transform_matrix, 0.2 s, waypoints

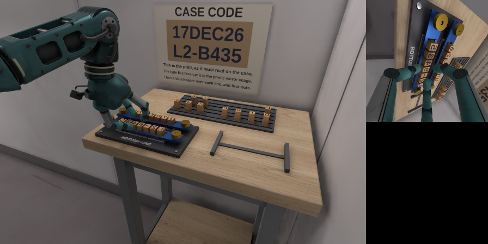R 453 240 72, 45 27 -85, 76 37 52, 31, tips 0 -24 153, 20 12 153, -21 12 152. Base. Camera 371 -286 354, 34 80 -50, 92 -40 -1
matrix: -0.459 0.765 0.452 0.453 0.888 0.375 0.266 0.240 0.034 0.524 -0.851 0.072; gripper: 0.031; thumb: 0.000 -0.024 0.153; index: 0.020 0.012 0.153; middle: -0.021 0.012 0.152
base: 0.000 0.000 0.000

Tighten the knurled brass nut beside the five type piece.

matrix: -0.971 0.115 0.211 0.437 0.184 0.920 0.345 0.265 -0.155 0.374 -0.914 0.072; thumb: 0.000 -0.023 0.153; index: 0.021 0.011 0.153
